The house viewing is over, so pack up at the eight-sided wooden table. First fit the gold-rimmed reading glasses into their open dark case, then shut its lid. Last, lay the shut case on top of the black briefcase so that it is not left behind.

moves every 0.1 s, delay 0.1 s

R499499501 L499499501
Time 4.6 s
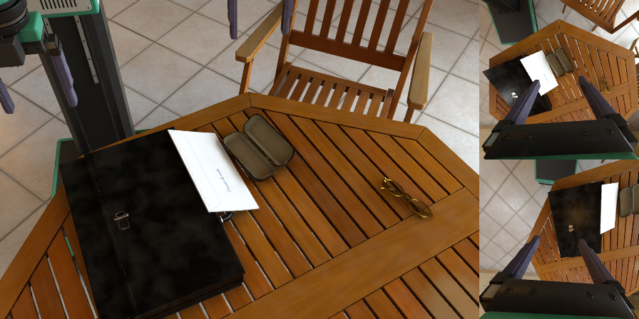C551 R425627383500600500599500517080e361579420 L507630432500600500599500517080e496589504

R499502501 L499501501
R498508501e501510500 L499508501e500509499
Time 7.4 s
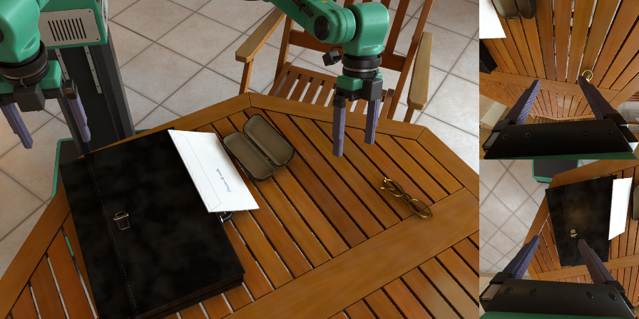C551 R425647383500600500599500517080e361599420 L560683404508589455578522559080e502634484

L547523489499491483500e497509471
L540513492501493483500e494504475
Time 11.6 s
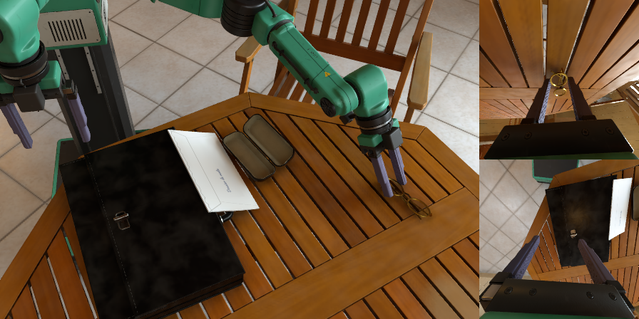C551 R425647382500600500599500517080e361599420 L580701400537583458575499566036e500641473

L489457504500518500500
L483452505500524501500
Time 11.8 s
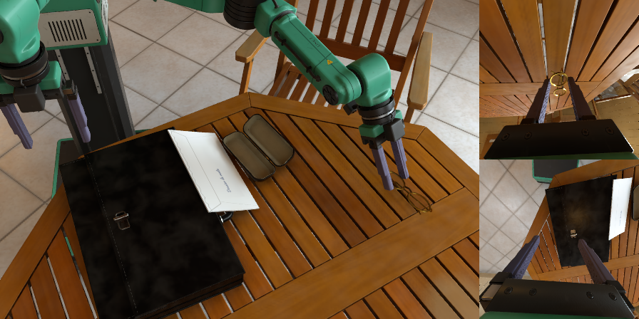C551 R425647383500600500599500517080e361599420 L578693400532583454583499556036e501638476

L475459507502530501500
L469471507504534500500
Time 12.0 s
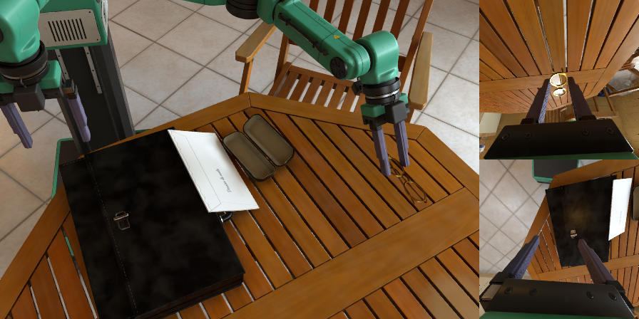C551 R425647383500600500599500517080e361599420 L574684402522583449593499538036e502635479

L464483508506537500500
L460491510508539500500
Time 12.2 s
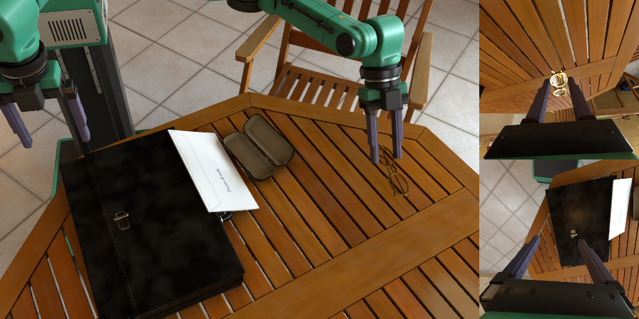C551 R425647383500600500599500517080e361599420 L567680403509586449599497512036e502634480

L456496511508539500500
L454498511508539500500e500496497
